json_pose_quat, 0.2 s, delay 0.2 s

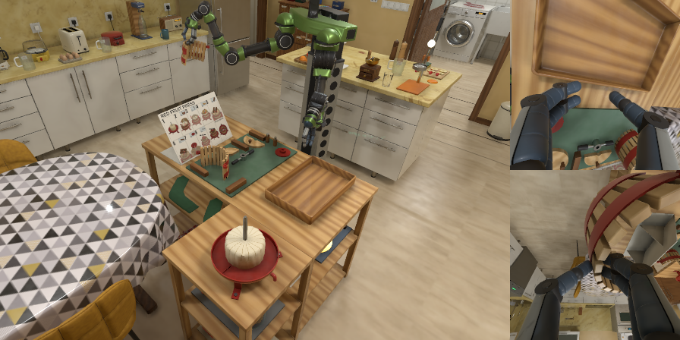R 698 -427 1229, 41 19 -89, -50 86 -4, 6, tips 0 -11 144, 12 11 146, -12 12 146. L 428 584 947, 24 24 -94, 82 46 33, 40, tips 0 29 145, 12 -28 146, -12 -28 146. Base. Camera 1361 1703 1844, -39 -70 -60, -88 47 2
{"right": {"position": [0.698, -0.427, 1.229], "rotation": [0.227, -0.257, 0.938, 0.040], "gripper": 0.006, "thumb": [0.000, -0.011, 0.144], "index": [0.012, 0.011, 0.146], "middle": [-0.012, 0.012, 0.146]}, "left": {"position": [0.428, 0.584, 0.947], "rotation": [0.043, 0.491, 0.854, 0.166], "gripper": 0.040, "thumb": [0.000, 0.029, 0.145], "index": [0.012, -0.028, 0.146], "middle": [-0.012, -0.028, 0.146]}, "base": [0.000, 0.000, 0.000]}

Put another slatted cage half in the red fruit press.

{"right": {"position": [0.697, -0.426, 1.231], "rotation": [0.228, -0.257, 0.938, 0.041], "gripper": 0.000, "thumb": [0.000, 0.009, 0.134], "index": [0.012, -0.012, 0.132], "middle": [-0.012, -0.011, 0.134]}, "left": {"position": [0.427, 0.586, 0.947], "rotation": [0.042, 0.490, 0.855, 0.166]}, "base": [0.055, -0.102, -0.070]}
